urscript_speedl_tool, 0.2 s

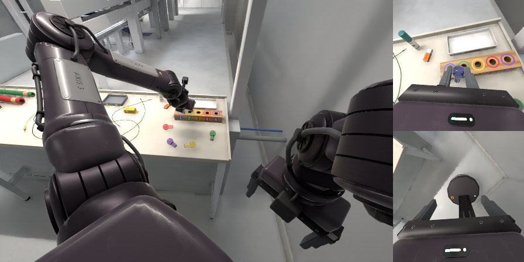R 158 343 116, 0 100 0, 64 0 -77, 110. L -56 484 678, 9 70 70, 94 17 -29, 30. Camera 586, 0 70 72, 100 0 0

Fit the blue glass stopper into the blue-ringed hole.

speedl(in_tool([0.000, 0.000, 0.000, 0.00, 0.00, 0.00]), a=5) # right
rq_move(0) # right
speedl(in_tool([0.026, -0.067, 0.021, 0.05, 0.61, -0.32]), a=5) # left
rq_move(255) # left
